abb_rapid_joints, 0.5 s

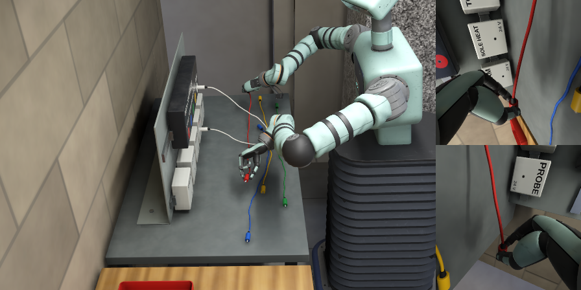R joints 36 71 -50 123 36 -103 65, 483 -384 80, 20 -76 -61, 97 24 1, 2, tips 13 29 104, 13 50 105, 6 38 53. L joints 73 48 -86 118 75 -143 114, 480 219 79, 14 77 -62, -99 17 0, 2, tips 12 -29 104, 13 -49 105, 6 -38 53. Torso joints 245. Base. Camera 419 1623 1117, 9 -83 -54, -100 -6 -7
T_ROB_R: MoveAbsJ [36.1,70.8,-49.5,123.2,36.3,-102.9,64.7], vmax, fine, tool0;
T_ROB_R: g_MoveTo 2.1;
T_ROB_R: Set_thumb [12.5,29.2,103.9];
T_ROB_R: Set_index [13.4,50.0,105.1];
T_ROB_R: Set_middle [5.6,37.7,53.3];
T_ROB_L: MoveAbsJ [73.2,47.5,-86.1,117.8,75.4,-143.5,114.1], vmax, fine, tool0;
T_ROB_L: g_MoveTo 2.2;
T_ROB_L: Set_thumb [12.2,-28.7,103.9];
T_ROB_L: Set_index [13.3,-49.4,104.8];
T_ROB_L: Set_middle [5.7,-37.6,52.7];
Set_torso [245.3];
Set_base [0.0,0.0,0.0];

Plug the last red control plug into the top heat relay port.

T_ROB_R: MoveAbsJ [27.7,83.3,-53.0,140.5,22.5,-88.3,61.1], vmax, fine, tool0;
T_ROB_R: g_MoveTo 0.0;
T_ROB_R: Set_thumb [16.5,56.0,91.3];
T_ROB_R: Set_index [18.2,23.7,91.9];
T_ROB_R: Set_middle [5.5,37.7,53.1];
T_ROB_L: MoveAbsJ [74.5,52.8,-94.2,140.5,69.8,-147.3,115.8], vmax, fine, tool0;
T_ROB_L: g_MoveTo 0.0;
T_ROB_L: Set_thumb [15.8,-55.4,91.7];
T_ROB_L: Set_index [18.7,-23.4,90.9];
T_ROB_L: Set_middle [5.7,-37.7,52.5];
Set_base [0.1,0.0,0.0];
